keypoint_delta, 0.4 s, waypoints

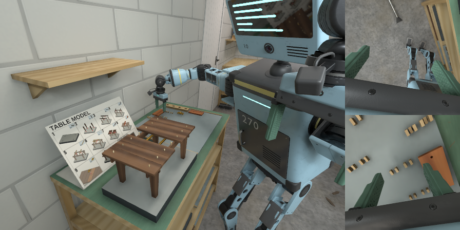R -81 531 1232, 0 100 0, -70 0 72, 70. L 220 181 247, 0 100 0, -39 0 92, 110. Base. Camera 621, 1 43 90, 100 -1 0

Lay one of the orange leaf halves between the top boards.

R482545590514501519484500481 L500500500 B500500500
